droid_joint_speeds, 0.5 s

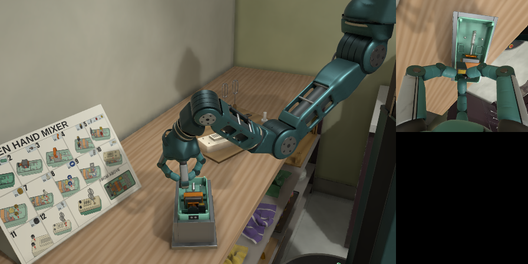R joints -31 49 81 -34 -103 -145, 572 215 151, -3 -6 -100, -93 37 1, 18, tips 0 -21 136, 16 9 137, -10 6 132. Torso joints 627. Base. Camera 511 1020 702, 2 -89 -45, -100 -2 -1

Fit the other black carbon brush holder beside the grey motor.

[-0.11, 0.00, -0.16, 0.02, 0.13, 0.08, 0.98, 0.000, 0.000, 0.000, 0.000, 0.000, 0.000, 0.000, 0.000, 0.000, 0.000, 0.000, 0.000, 0.000]
